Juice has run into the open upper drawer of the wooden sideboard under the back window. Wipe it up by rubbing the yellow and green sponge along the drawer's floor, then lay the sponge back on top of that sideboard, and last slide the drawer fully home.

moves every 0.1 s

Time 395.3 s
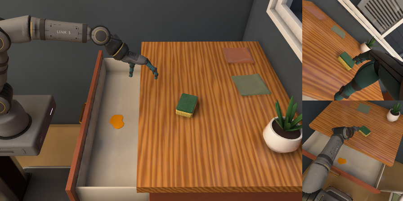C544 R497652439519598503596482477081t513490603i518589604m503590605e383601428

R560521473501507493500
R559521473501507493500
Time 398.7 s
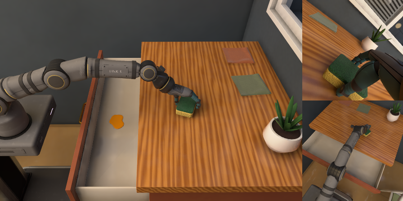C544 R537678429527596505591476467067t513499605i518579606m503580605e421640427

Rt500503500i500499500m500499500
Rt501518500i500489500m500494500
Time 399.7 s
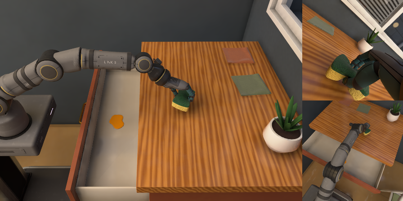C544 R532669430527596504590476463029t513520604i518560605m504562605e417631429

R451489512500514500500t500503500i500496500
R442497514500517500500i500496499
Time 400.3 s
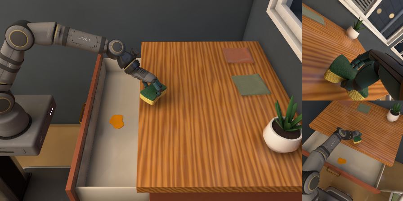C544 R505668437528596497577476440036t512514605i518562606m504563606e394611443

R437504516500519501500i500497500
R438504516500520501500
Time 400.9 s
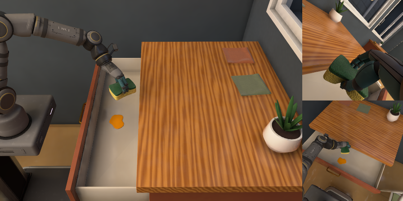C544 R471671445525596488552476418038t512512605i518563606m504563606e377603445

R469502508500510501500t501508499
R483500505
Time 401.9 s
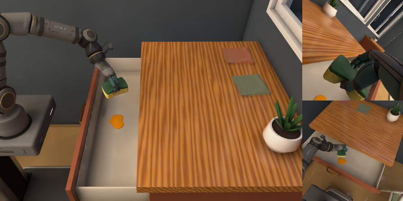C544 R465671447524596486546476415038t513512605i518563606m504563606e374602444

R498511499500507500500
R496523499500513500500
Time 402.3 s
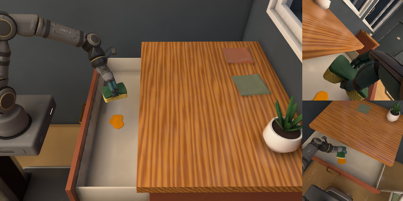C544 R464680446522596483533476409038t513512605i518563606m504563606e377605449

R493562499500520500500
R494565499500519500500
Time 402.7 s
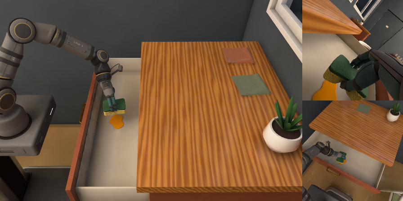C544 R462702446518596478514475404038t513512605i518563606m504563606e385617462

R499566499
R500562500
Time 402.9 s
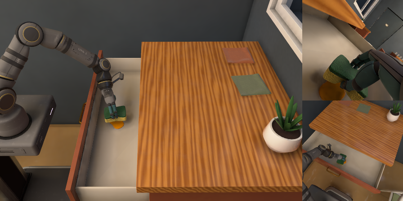C544 R462714446518596478514475404038t513512605i518563606m504563606e388623466

R499544506501500501500
R500522515
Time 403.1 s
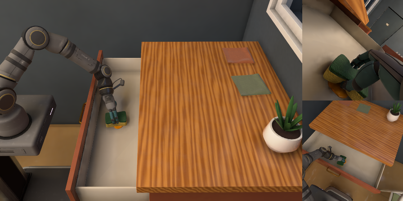C544 R462721447517596478514475404038t513513605i518563606m504563606e391629469

R500506530t500507499
R500501544
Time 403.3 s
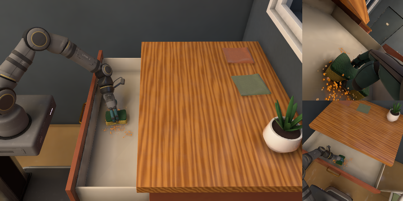C544 R462721452517596478513476404037t513514605i518564606m504564606e391631470

R500501551
R499501550
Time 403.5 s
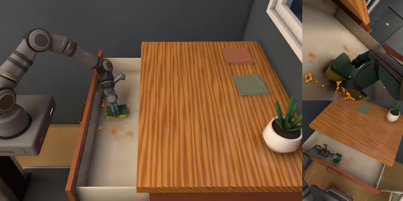C544 R461722461517596478513476404037t513515605i518564606m504564606e391633471

R499501539
R499501527
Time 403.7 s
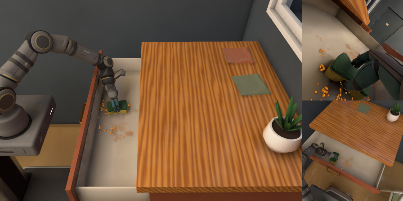C544 R461722467517596478514476404037t513515604i518564606m504564606e391636473

hold
R500501506
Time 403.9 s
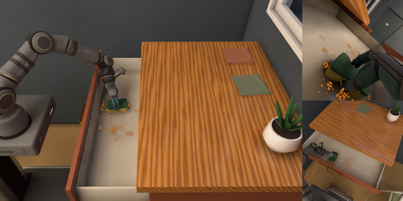C544 R461722469517596478514476404036t513515604i518564606m504564606e391637474

hold
hold
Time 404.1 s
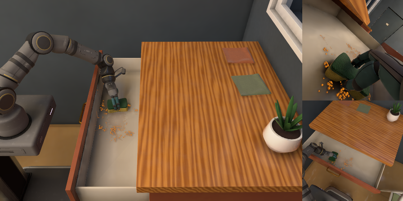C544 R461722469517596478514476404036t513515604i518564606m504564606e391638474

hold
R501500501
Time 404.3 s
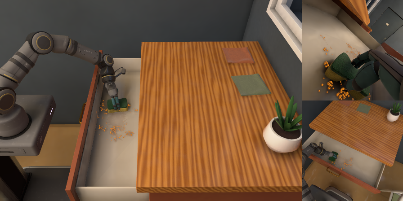C544 R461722469517596478514476404036t513515604i518564606m504564606e391638474

hold
hold
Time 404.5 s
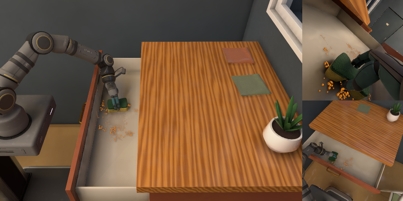C544 R461722470517596478514476404036t512515604i518564606m504564606e391638474

hold
hold
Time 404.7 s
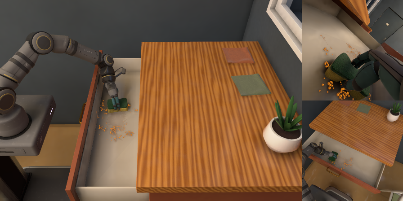C544 R461722470517596478514476404036t512515604i518564606m504564606e391638474

hold
hold
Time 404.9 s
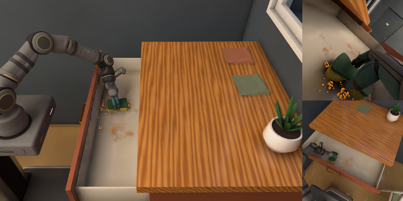C544 R461722470517596478514476404036t512515604i518564606m504564606e391638474

hold
hold
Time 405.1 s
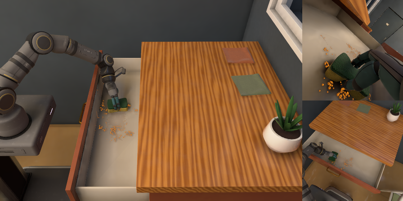C544 R461722470517596478514476404036t512515604i518564606m504564606e391638474

hold
R497500509500504500500
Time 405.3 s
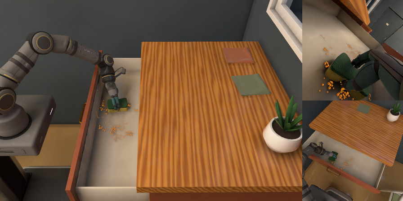C544 R461722470517596478514476404036t512515604i518564606m504564606e391638474

R493500519500508500500
R488500532500514500500
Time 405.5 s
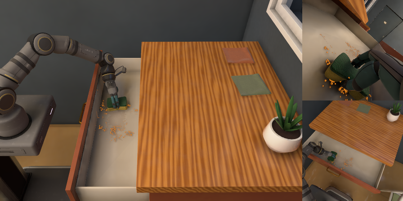C544 R460722473516596477508476403037t512515604i518564606m504564606e392639474

R484501540500517500500
R483501541500518500500
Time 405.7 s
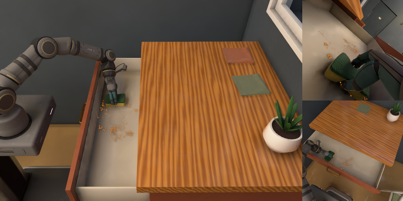C544 R458722478514596476501475403037t513514604i518564606m504564606e393644475

R483501535501517500500
R484500518501517500500
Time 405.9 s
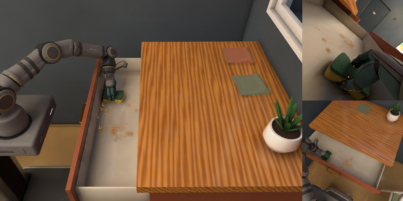C544 R454722486511596474488476404037t513515604i518564606m504564606e395651476

R486500501501516501500
R488500482500513501500
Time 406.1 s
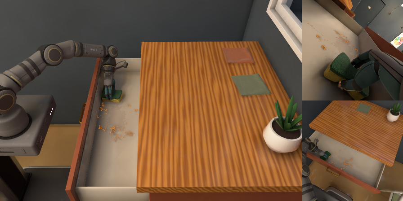C544 R452722486509596474480476405038t514513605i518564606m504564606e396653475

R491501468500510501500
R495501453
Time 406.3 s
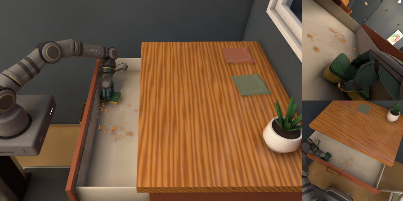C544 R451721481507596474474476406039t513511605i518563606m504563605e396650475

R499501443
R500501437499500500500
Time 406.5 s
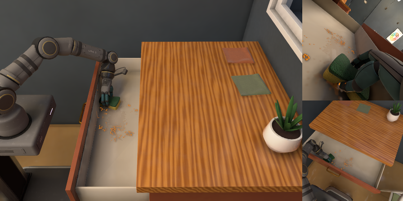C544 R451721471507596474473477406039t513511605i518563606m504562605e395643474

R501501435499499500500
R500501435
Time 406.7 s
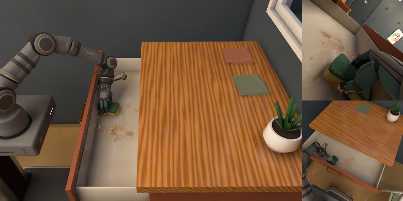C544 R451721464507596474474477406039t513511605i518563606m504562605e394638472

R501501435499499501500
R502501440499497501500
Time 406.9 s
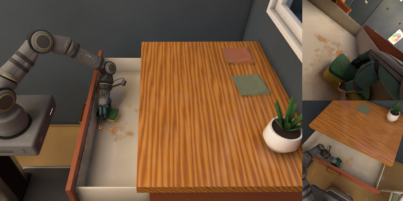C544 R451721453508596474474477406039t513511605i518563606m504562605e394634470

R504501447499495501500
R508501459499491500500
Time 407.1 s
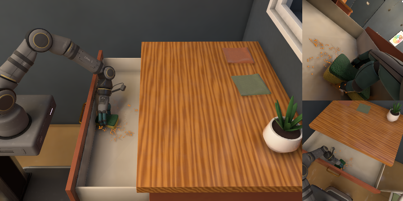C544 R452721442508596475477477405039t512511604i518563606m504562605e394631468

R513502468499486500500
R519502473499481500500
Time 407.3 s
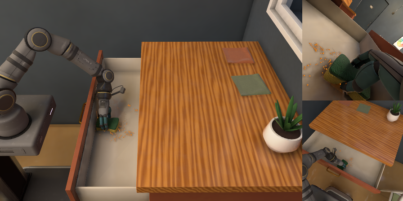C544 R453721438510596475483477404039t511511604i518563606m504562605e394629466

R522502474499478500500
R524502474499477500500
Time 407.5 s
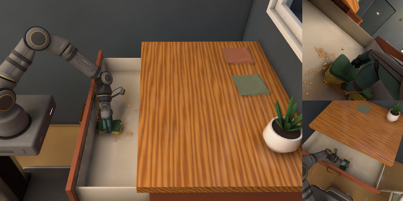C544 R458721433513596477498477403039t510511604i518563606m504563605e394628466

R525502474499476500500m500497500
R525502474499476500500e502496496
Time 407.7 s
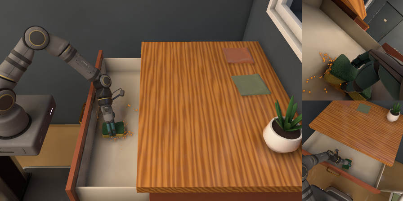C544 R462721430516596479511477403039t510511604i518563606m504563606e394627465

R525502475499476500500
R523502477499478500500
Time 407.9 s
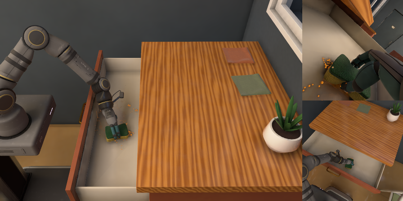C544 R466721426519596481524477406039t511511604i518563606m504563606e394626464

R521502482499480500500
R516502493500484500500
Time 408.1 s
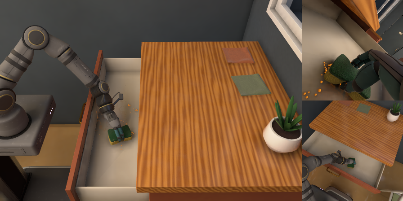C544 R469721423521596483535476409039t511511604i518563606m504563606e395626464

R512502506500488499500
R509502524500491499500
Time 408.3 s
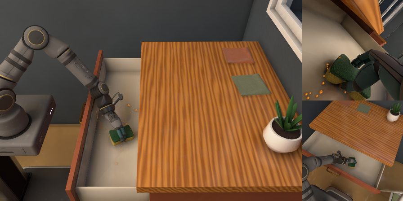C544 R471721424522596485540477412038t510513604i518563606m504563606e394626464

R508501540499493499500
R507501553499494500500
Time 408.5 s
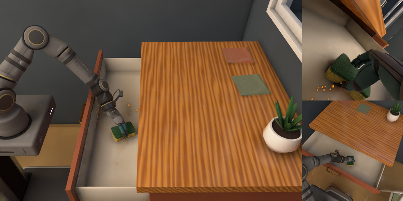C544 R472722431523596485544476413037t511514604i518563606m504564606e393627466

R507501559500494500500
R507501562500494500500
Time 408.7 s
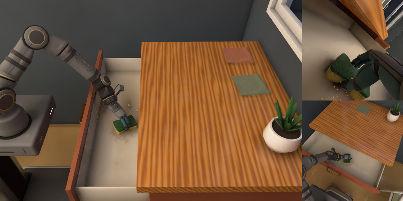C544 R473722441524596486546476415037t512514604i518564606m504564606e392628467

R507501563500493500500
R506501562500494500500
